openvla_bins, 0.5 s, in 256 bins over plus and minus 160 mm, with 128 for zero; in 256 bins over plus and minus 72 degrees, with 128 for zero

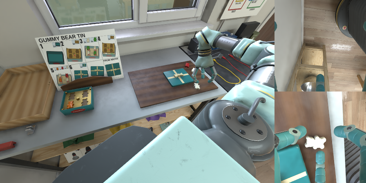R 399 -73 658, 26 83 50, -39 56 -73, 53, tips 0 -35 147, 30 17 146, -30 18 147. L -464 365 160, 0 64 77, 58 -63 52, 142, tips 0 82 147, 71 -41 147, -71 -41 147. Base. Head -37 50. Camera 525, 0 -64 -77

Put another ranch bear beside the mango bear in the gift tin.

116 147 138 128 128 128 95 128 128 128 128 128 128 128 128 128 128 128 128 128 128 128 255 128 128 128 128 128 128 128 128 128 128 128 128 128 128
